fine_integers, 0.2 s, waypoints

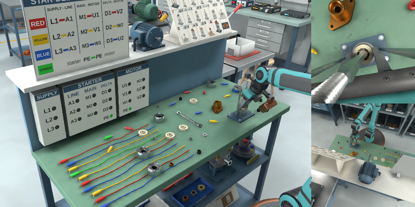R 495 -77 66, 42 1 -91, 3 -100 0, 45. Base. Camera -304 1097 811, 70 -53 -48, -60 -80 2
49535,-7670,6649,-30625,-394,-6777,4451,0,0,0

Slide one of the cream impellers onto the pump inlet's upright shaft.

49545,-7633,6554,-30613,-487,-6754,5428,4,2,0
